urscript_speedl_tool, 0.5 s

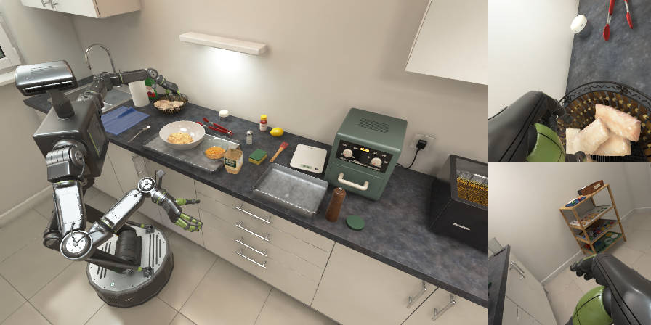R -173 801 670, 89 43 18, 20 0 -98, 96, tips 15 -12 123, 21 106 124, 4 106 126, -13 107 121, -27 101 104. L -480 822 1703, 0 98 22, -100 2 -7, 28, tips 15 -17 124, 15 -76 125, 6 -44 75, -10 -40 66, -21 -39 60. Base. Camera 911, 0 63 77, 100 -1 0

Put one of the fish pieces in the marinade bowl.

speedl(in_tool([0.000, 0.000, 0.000, 0.00, 0.00, 0.00]), a=5) # right
rq_move(0) # right
set_thumb([0.000, 0.000, 0.000]) # right
set_index([0.000, 0.000, 0.000]) # right
set_middle([0.000, 0.000, 0.000]) # right
set_ring([0.000, 0.000, 0.000]) # right
set_little([0.000, 0.000, 0.000]) # right
speedl(in_tool([0.022, -0.004, 0.082, 0.00, 0.00, 0.00]), a=5) # left
rq_move(180) # left
set_thumb([0.000, 0.000, 0.000]) # left
set_index([0.000, 0.000, 0.000]) # left
set_middle([0.000, 0.000, 0.000]) # left
set_ring([0.000, 0.000, 0.000]) # left
set_little([0.000, 0.000, 0.000]) # left
set_base([0.000, 0.000, 0.000])
